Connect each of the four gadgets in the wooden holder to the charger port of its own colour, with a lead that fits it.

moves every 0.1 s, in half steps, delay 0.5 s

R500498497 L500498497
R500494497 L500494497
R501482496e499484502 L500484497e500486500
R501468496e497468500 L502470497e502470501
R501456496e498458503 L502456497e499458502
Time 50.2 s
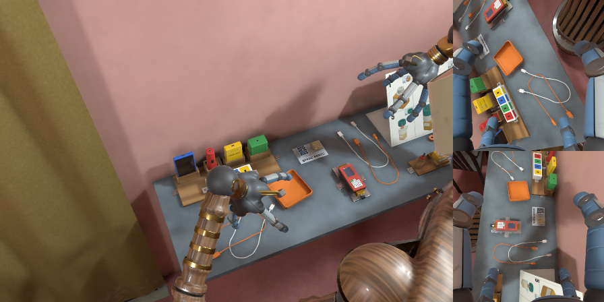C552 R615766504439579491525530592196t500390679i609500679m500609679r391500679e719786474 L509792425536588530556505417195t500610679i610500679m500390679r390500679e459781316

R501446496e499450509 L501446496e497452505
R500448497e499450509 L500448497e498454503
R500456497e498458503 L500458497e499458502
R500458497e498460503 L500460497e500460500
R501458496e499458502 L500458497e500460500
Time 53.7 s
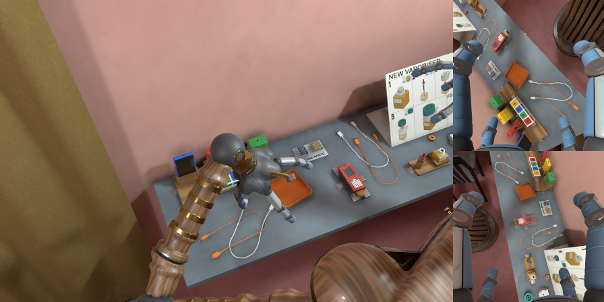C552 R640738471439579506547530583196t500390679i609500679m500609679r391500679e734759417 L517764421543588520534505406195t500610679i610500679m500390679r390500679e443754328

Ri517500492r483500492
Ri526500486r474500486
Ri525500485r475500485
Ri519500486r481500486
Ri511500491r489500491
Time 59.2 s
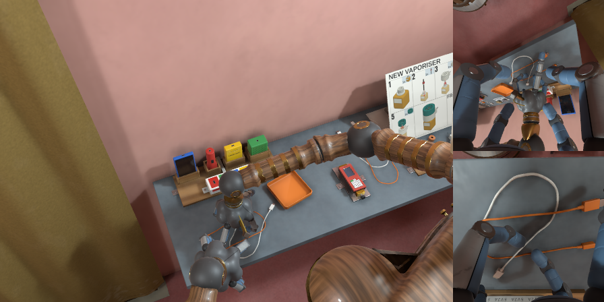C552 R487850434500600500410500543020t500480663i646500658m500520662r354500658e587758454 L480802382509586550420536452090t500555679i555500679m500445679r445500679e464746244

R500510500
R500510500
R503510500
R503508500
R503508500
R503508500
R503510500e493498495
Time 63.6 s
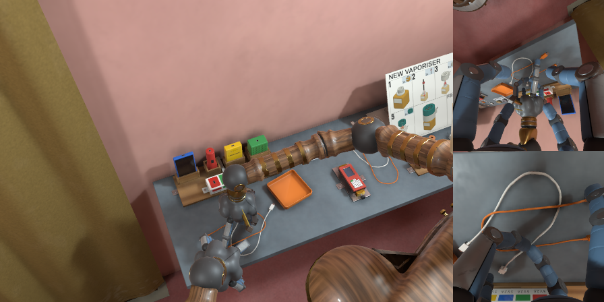C552 R490845439500600501410499543000t500492664i623500674m500508664r379500674e591757457 L480802382509586550420536452090t500555679i555500679m500445679r445500679e464746244

R547446552500496500500e544474531
R543436540499484504500e550474530
R537426528498470510500e554470530
R530418513498460513500e551466528
R523416502499452516500e549468524
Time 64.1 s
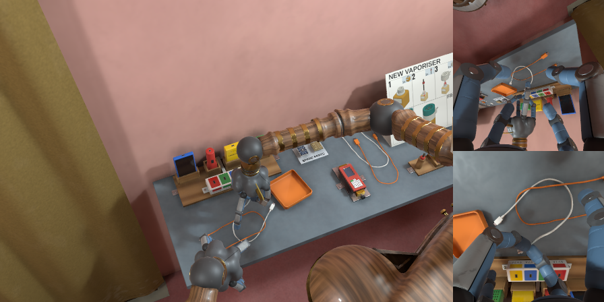C552 R502830453499600500410499543000t500492664i616500677m500508664r385500677e604750468 L480802382509586550420536452090t500555679i555500679m500445679r445500679e464746244

R521416498502450518500e550468523
R521414498503450519500e550468520
R520412499503450519500e549468517
R520406499505450521500e547466516
R520398499506454519500e543460515
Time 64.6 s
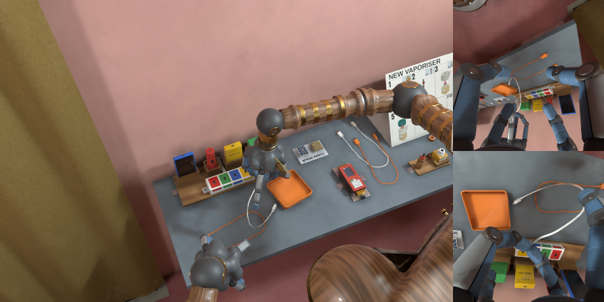C552 R511810461490600499402491518000t500492664i615500677m500508664r385500677e620742477 L480801382509586550420536452090t500555679i555500679m500445679r445500679e465746244

R520388499507460517500 L504498501
R516384499507466515500 L511502512e474484521
R511384498506474512500 L519508525e452470537
R507384500504484508500 L527512541e438468557
R503384500501490506500 L535516551e444494573
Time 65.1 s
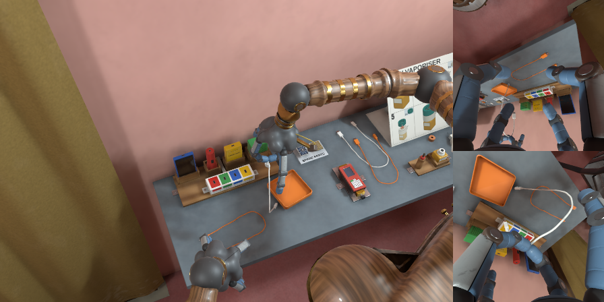C552 R516785461473596495409473470000t500492664i615500677m500508664r385500677e635733483 L480802382509586550420536452090t500555679i555500679m500445679r445500679e465746244

R500382497500494503500 L544518562
R499384494e476432503 L551520570
R497396493e474436502 L553522574
R496412495e477446498 L553524574
R498436496e482462497 L552524575
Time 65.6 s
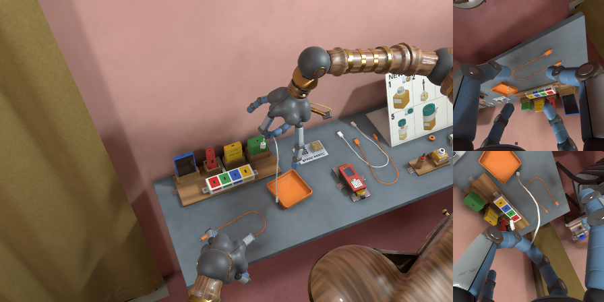C552 R518750460463593492424465445000t500492664i615500677m500508664r385500677e641715486 L486804391509586549420536452090t500555679i555500679m500445679r445500679e453742255

R496456495 L552520575
R496480495 L551520574
R498494496 L550520569
R499500494 L544518560
R499500494 L536514547
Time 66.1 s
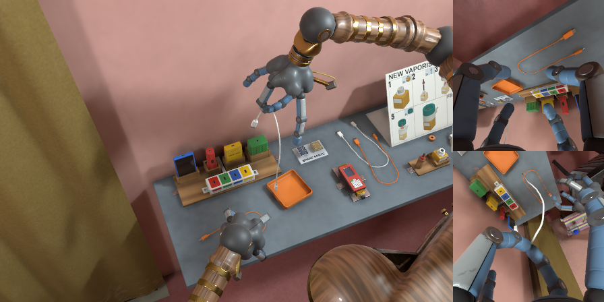C552 R516725459464593492424466445000t500492664i615500677m500508664r385500677e636701487 L498811410509587549420536452090t500555679i555500679m500445679r445500679e448755278

R499498494 L526510533
R499498494 L518506520
L509502508
hold
hold
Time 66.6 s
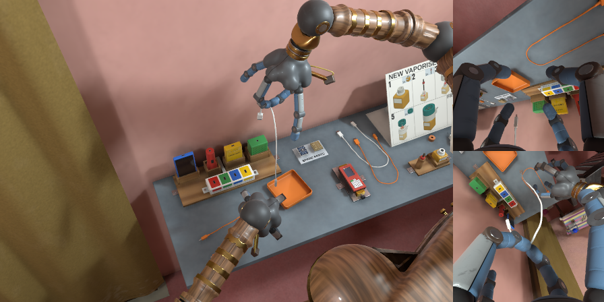C552 R515721458464593492424465445000t500492664i615500677m500508664r385500677e633697486 L511817430509587549420536452090t500555679i555500679m500445679r445500679e450769308

hold
hold
hold
hold
hold
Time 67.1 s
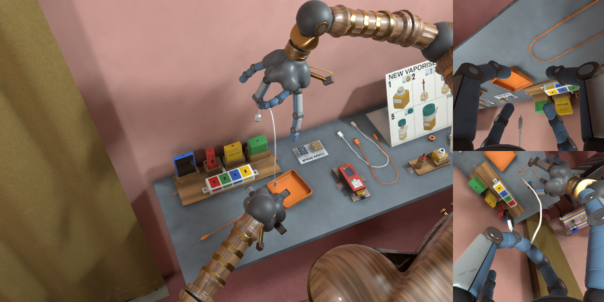C552 R514721458464593492424465445000t500492664i615500677m500508664r385500677e633697486 L513818433509587549420536452090t500555679i555500679m500445679r445500679e451770311

hold
hold
R504498501500506500500 L507492507499498502500t500495500i496500500m500505500r504500500
R506498502500514500500 L512486518499496502500t500489500i490500500m500510500r510500500
R509498504500526500500 L517484524500492500500t500488500i488500500m500512500r512500500
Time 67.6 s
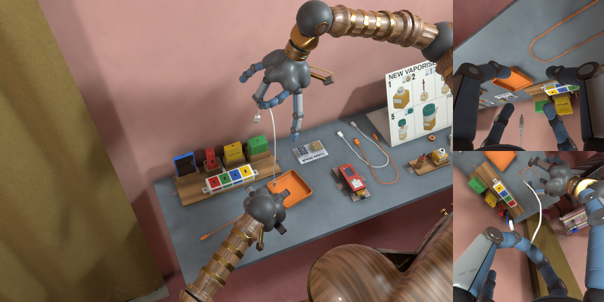C552 R514721458464593492424465445000t500492664i615500677m500508664r385500677e633697486 L513818433509586549420536452090t500555679i555500679m500445679r445500679e451770311

R512498504500536500500 L521482529500488500500t500487500i488500500m500512500r512500500
R512498504500544500500e510476500 L522478532500486500500t500487500i488500500m500512500r512500500
R514498505500548500500 L520478534502484501500t500492500i488500500m500512500r512500500
R515498503500544500500 L519478533502482501500t500494500i495500500m500506500r505500500
R513498502500540500500 L516478533502482501500i495500500m500505500r505500500
R510498500500530500500 L513478534500484500500t500493498i492500497m500508497r508500497
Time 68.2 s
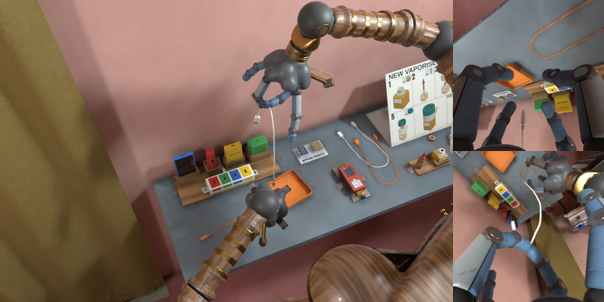C552 R515721459463593496418466454000t500492664i615500677m500508664r385500677e634696486 L515816436507587549421535449071t500545679i546500679m500454679r454500679e452772317

R506498499502518501500 L510482531500488500500t500499500i498500500m500502500r502500500
R504498498500508500500 L507486525502492501500t500501500
R504498498500502500500 L506488516502494501500i502500501r498500501
L504492508
R502498497
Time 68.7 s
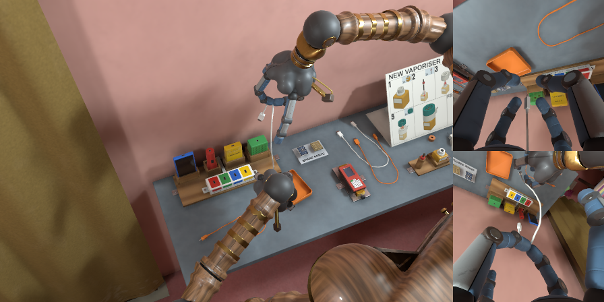C552 R518721461465593511407466491000t500492664i615500677m500508664r385500677e635690486 L520810446500587550430535438044t500531679i533500679m500467679r467500679e457775332

hold
hold
hold
hold
hold
